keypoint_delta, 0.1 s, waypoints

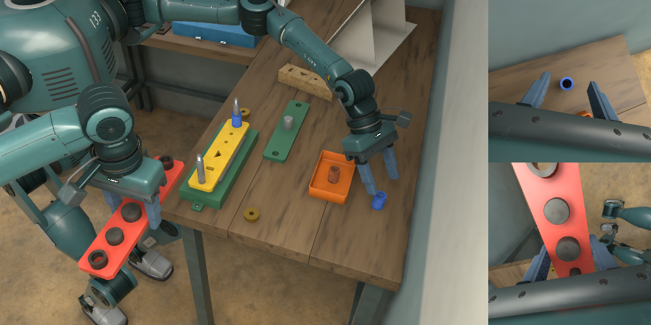R -181 556 445, -1 100 2, -93 -1 36, 58. L 280 688 633, 34 84 -42, -78 0 -63, 60. Base. Camera 765, -1 70 71, 100 2 0

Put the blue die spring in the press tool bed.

R500496502488500500510500491 L502512498498501502498501502 B500500500
